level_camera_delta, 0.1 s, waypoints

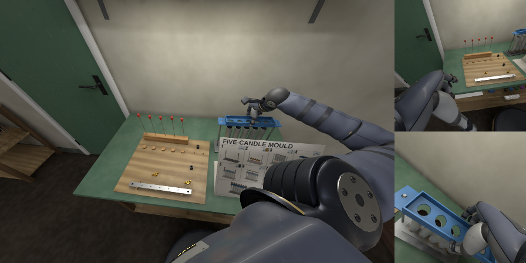R 269 453 502, 0 100 -2, 4 2 100, 31, tips 16 16 125, 16 78 126, 6 45 62, -10 43 56, -22 42 51. L -480 357 13, 49 87 4, 9 0 -100, 72, tips 15 12 123, 16 -105 124, 6 -43 74, -10 -40 66, -22 -39 60. Base. Head -35 47. Camera 689, 0 73 68, 100 0 0

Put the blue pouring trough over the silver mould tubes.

R500515499500499500485t503533491i503467491m500499501r500500500l501500500 L500500499500499501499t500500500i500500500m500500500r500500500l500500500 B500500499 E503500
